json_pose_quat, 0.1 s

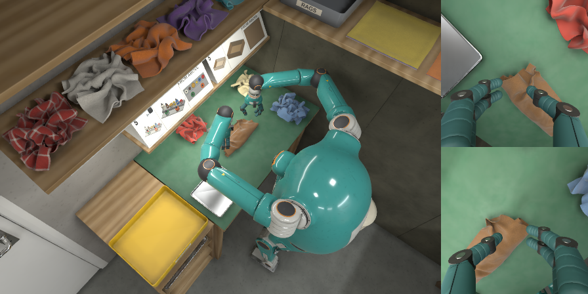R 481 -266 91, 0 1 -100, -73 -68 -1, 39, tips 0 -29 146, 12 27 147, -12 27 147. L 485 -33 92, 0 0 -100, 72 -70 0, 39, tips 0 29 146, 12 -28 147, -12 -28 147. Base. Camera 11 637 1422, 30 -41 -86, -79 -61 1
{"right": {"position": [0.481, -0.266, 0.091], "rotation": [0.004, -0.917, 0.398, 0.002], "gripper": 0.039, "thumb": [0.000, -0.029, 0.146], "index": [0.012, 0.027, 0.147], "middle": [-0.012, 0.027, 0.147]}, "left": {"position": [0.485, -0.033, 0.092], "rotation": [0.001, 0.921, 0.389, -0.001], "gripper": 0.039, "thumb": [0.000, 0.029, 0.146], "index": [0.012, -0.028, 0.147], "middle": [-0.012, -0.028, 0.147]}, "base": [0.000, 0.000, 0.000]}

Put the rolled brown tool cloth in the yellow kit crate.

{"right": {"position": [0.477, -0.269, 0.093], "rotation": [0.000, -0.906, 0.423, -0.001], "gripper": 0.040, "thumb": [0.000, -0.028, 0.146], "index": [0.012, 0.028, 0.147], "middle": [-0.012, 0.028, 0.147]}, "left": {"position": [0.482, -0.030, 0.095], "rotation": [0.000, 0.909, 0.417, -0.002], "gripper": 0.040, "thumb": [0.000, 0.028, 0.146]}}
